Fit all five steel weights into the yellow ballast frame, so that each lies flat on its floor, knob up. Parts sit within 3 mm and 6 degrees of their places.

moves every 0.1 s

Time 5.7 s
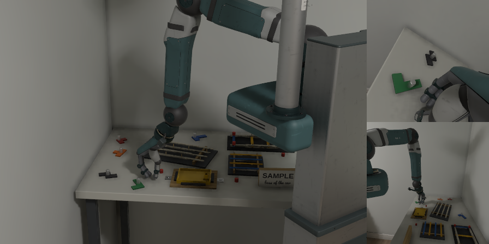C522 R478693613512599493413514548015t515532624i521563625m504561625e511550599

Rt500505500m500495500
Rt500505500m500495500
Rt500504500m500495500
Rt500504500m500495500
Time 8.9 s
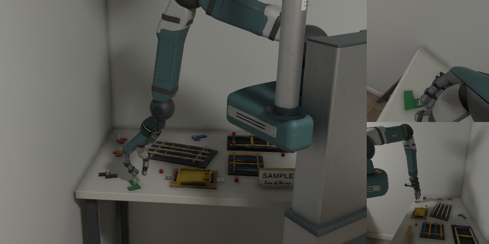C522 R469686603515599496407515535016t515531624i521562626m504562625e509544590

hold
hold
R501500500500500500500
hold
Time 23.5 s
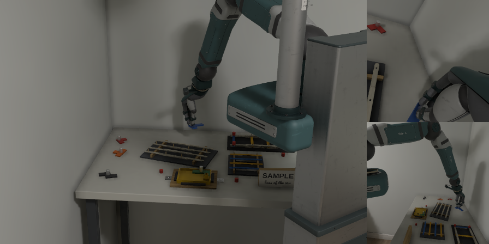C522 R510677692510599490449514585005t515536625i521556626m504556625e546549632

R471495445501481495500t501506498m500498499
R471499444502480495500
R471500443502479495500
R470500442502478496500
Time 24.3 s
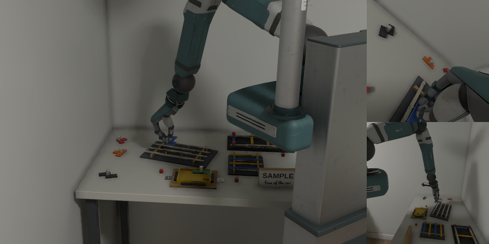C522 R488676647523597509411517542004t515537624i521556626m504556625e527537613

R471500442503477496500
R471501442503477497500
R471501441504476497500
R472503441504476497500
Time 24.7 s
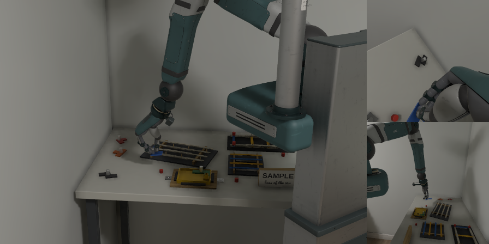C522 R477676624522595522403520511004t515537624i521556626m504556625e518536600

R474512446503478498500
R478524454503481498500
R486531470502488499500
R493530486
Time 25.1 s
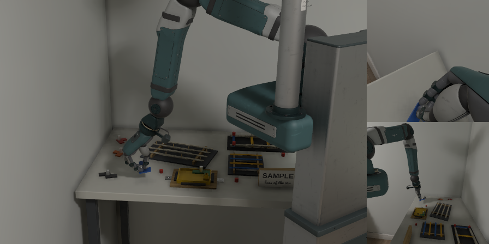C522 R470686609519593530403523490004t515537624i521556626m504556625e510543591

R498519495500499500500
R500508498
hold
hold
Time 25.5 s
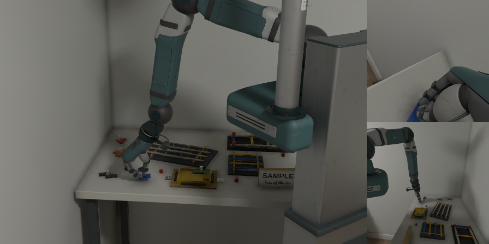C522 R469689608519593530403523490004t515537624i521556626m504556625e508547591

R500504500502497501500
R501508501504495503500
R502510502
R503508504t500503499
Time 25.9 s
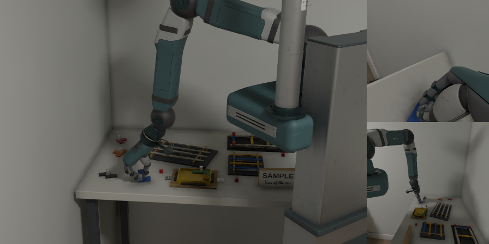C522 R470692609515593535403521486004t515536624i521556626m504555625e507550591

R501504504500501500500t500501500i500499500m500499500
Rt500499500i500502500m500501500
R501501501t500498500i500504500m500504500
Rt500496500i500507501m500506500
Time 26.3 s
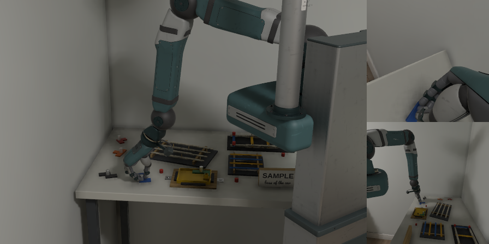C522 R470693610515593534403521487008t515534625i521556625m504558625e507551592

Rt501494499i500510500m500508499
Rt500497500i500511501m500505500
Ri500510500
Ri500502500
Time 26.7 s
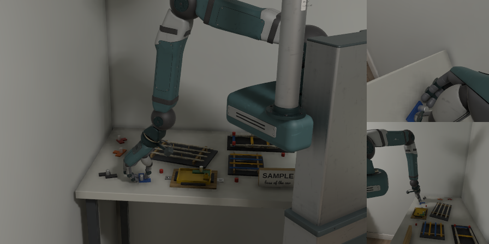C522 R470693610515593534403521487021t515530625i521567625m504564625e507551592

R500499500i500498500
R500496500i500497500
R501487500498504502500
R503479500495512505500
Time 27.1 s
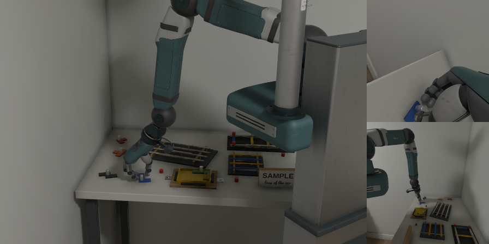C522 R470690610515593532402519491019t515530625i521564625m504564625e507549592

R507480500488527511500i500499500
R510487500482539517500
R510495500482538517500
R508498500485529513500
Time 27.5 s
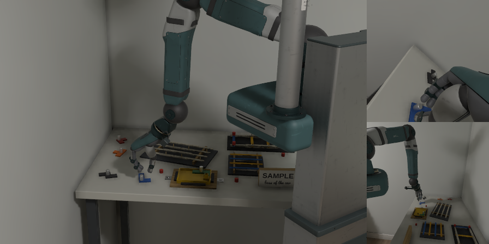C522 R473685608504600505406502535019t515530625i521563625m504564625e510544594

R505500500491516507500
R502500500497506503500
hold
hold
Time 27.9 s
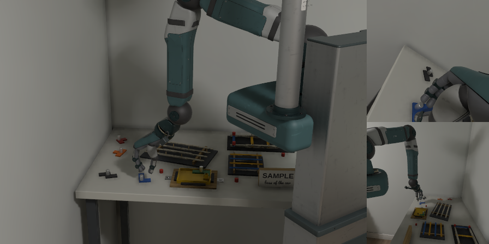C522 R474685608500600500410500544019t515530625i521563625m504564625e510545595

R495505504t501502500i500499500
R490511508t500501500m500499500
R490515508
R493516505m500499500
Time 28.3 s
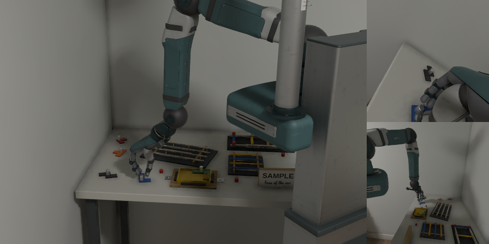C522 R470690611500600500410500544017t515531625i521563625m504563625e509549596

R497512502500500500500
R499506501
R500502500
hold
R500500500t500506500i500495500m500495500
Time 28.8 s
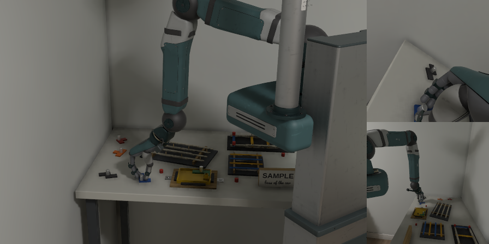C522 R470692611500600500410500544017t515531625i521562625m504563625e508552596

hold
Rt500506500i500495500m500495500
Rt500506500i500494500m500495500
Rt500501500i500499500m500495500
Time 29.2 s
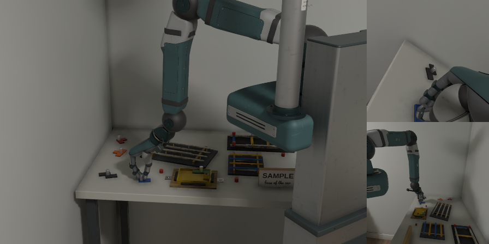C522 R470692611500600500410500544006t515536625i521558626m504557626e508552596

Rm500494499
Rt501507498i500495499m500499499
Rt501509498i500495499
R501499500
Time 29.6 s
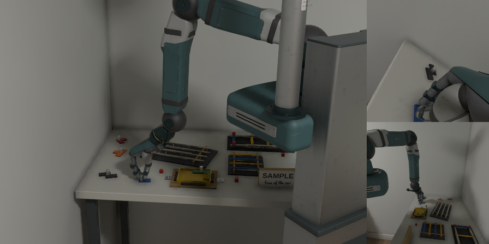C522 R470692611500600500410500544004t515537625i521557626m504556626e508552596

R501490500t500507498m500499499
R503480500m500498499
R514468499500502500500
R528464497500503500500
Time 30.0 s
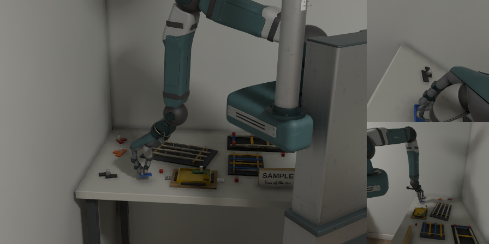C522 R472685611500600500410500545004t515538625i521557626m504556626e511545596

R544473496500504500500i500495498
R555487495500506500500t501507498i500494498m500497499
R560497494499507499500
R561500494500508499500
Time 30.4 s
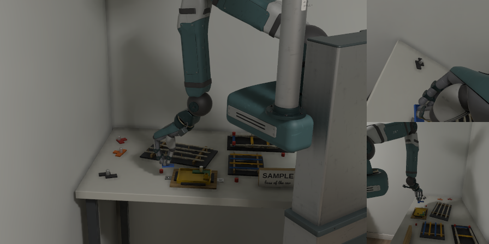C522 R492678609500600500414500551004t515538625i522556626m504556626e517537599

R561502495500508500500i499495498
R557504496500509500500
R543509497500507499500
R527514498500505499500
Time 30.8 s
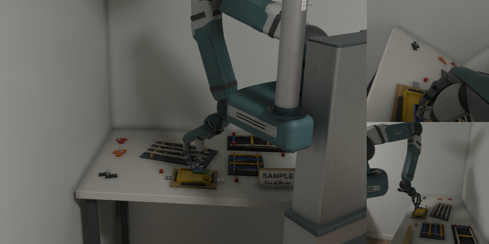C522 R514679607500600500421500561003t515538625i521556626m504556626e520542607

R513513500
R504508501
R501504501
hold
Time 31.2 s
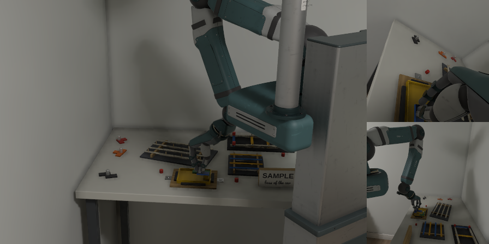C522 R517683606500600500422500562003t515538625i521556626m504556626e519547610

hold
hold
R500507500501500502500
R501513499503500503500
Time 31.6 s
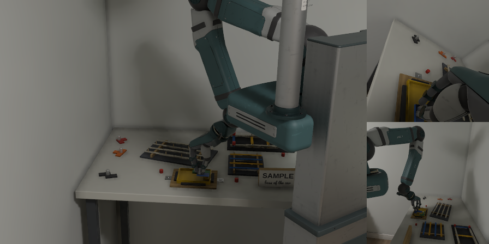C522 R517685606499600501422498562003t515538625i521556626m504556626e519549610

R501512499
R500506500501500501500
R500503500
R500503500
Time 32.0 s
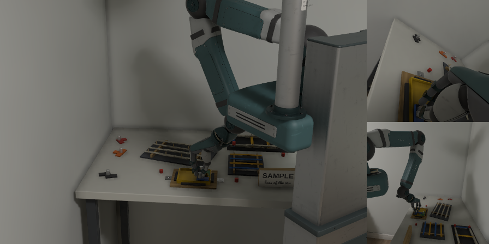C522 R517688606497600502422496562003t515538625i521556626m504556626e517554611

R500503500
R500502500
R500502500
R500502500
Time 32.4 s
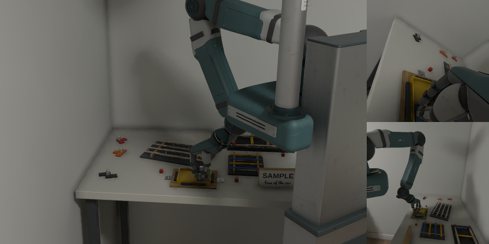C522 R517689606497600502422496562003t515538625i521556626m504556626e517556612

R500503500
R500503499
hold
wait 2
R500500500t501504499i500498499m500499499
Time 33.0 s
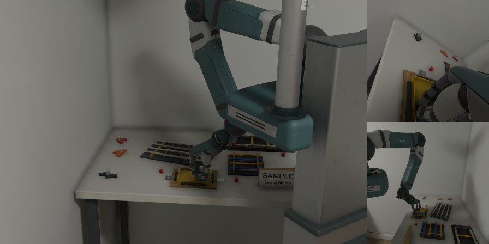C522 R517690606497600502422496562003t515538625i521556626m504556626e517557612

R500499500t500499500i500499500m500499500
R500498500t500498500i500502500m500502500
R500496500t500496500i500504500m500504500
R499488500t500493500i500507500m500508500
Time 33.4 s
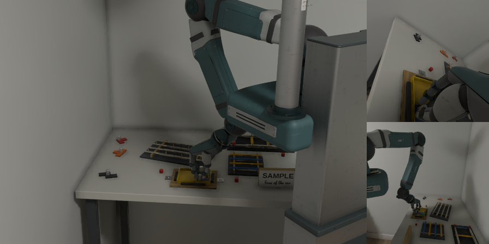C522 R517689606497600502422496562008t514535625i521558626m503558626e517556611

R495479501501499501500t500494500i500506500m500506500
R481473503503497505500t501497500i500503500m501503500
R465474505507495509500m501500500
R452483507510493515500i500499500
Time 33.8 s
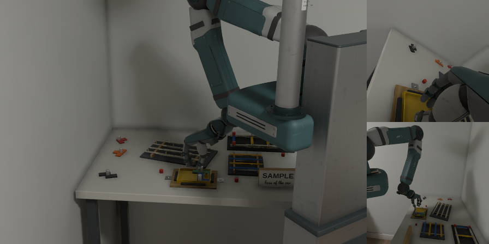C522 R510680608491599506420489559018t515530625i522563626m504563626e517547607

R445494508512493519500
R443501508511494518500t500501500
R442502509507494514500
R441500510502495505500
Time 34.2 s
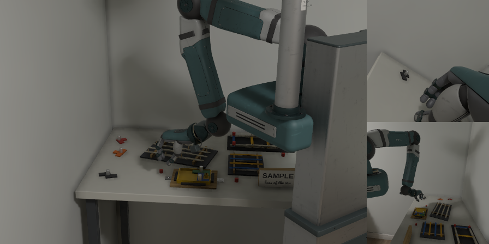C522 R486678612467593518421463548017t515531625i521562626m504563626e511554602

R439500511497495497500
R437499512492496488500
R436499512489497482500
R437501512488497479500
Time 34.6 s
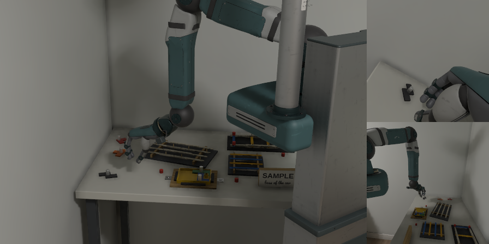C522 R461679616479597508414478546016t515531625i521562626m504563626e510547596

R443507511490497480500
R462515507493498487500
R481519503497499494500
R495514500
